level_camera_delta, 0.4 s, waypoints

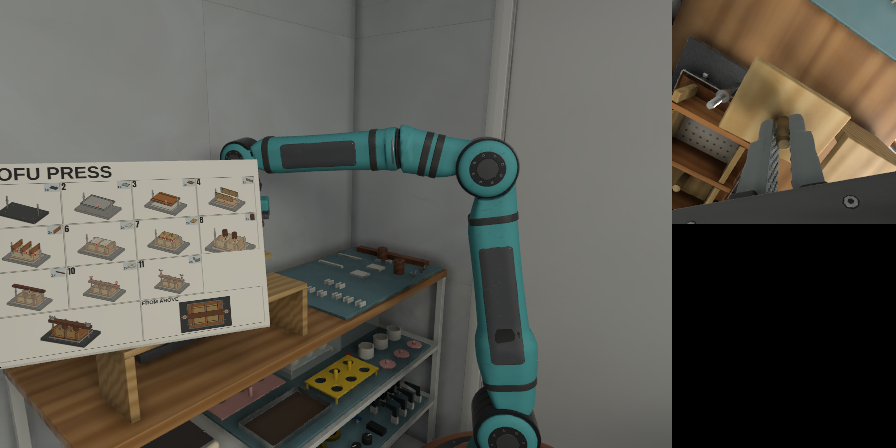R -218 299 1078, 1 99 11, 100 -2 8, 11. Base. Camera 489, 0 22 98, 100 -1 0

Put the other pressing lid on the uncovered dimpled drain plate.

R400520457498500500489 B500500500
